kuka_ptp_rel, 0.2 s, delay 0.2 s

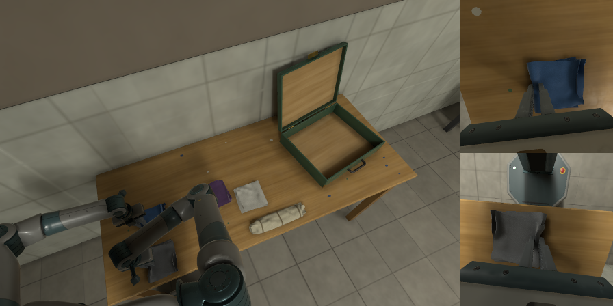R joints 56 8 -99 115 54 -96 114, 336 49 15, 0 -5 -100, 7 100 -5, 13. L joints 75 21 -109 100 71 -66 -92, 529 47 15, 0 -6 -100, 6 -100 6, 15. Torso joints 807. Base. Camera 37 -265 1168, 51 -17 -84, -36 -93 -4

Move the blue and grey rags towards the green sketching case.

R: PTP_REL {A1 0.05, A2 0.28, A3 0.04, A4 0.39, A5 0.03, A6 -0.10, A7 0.06}
R: GRIP(8.8)
L: PTP_REL {A1 0.00, A2 -0.51, A3 -0.06, A4 -0.39, A5 0.12, A6 -0.39, A7 0.15}
L: GRIP(8.8)
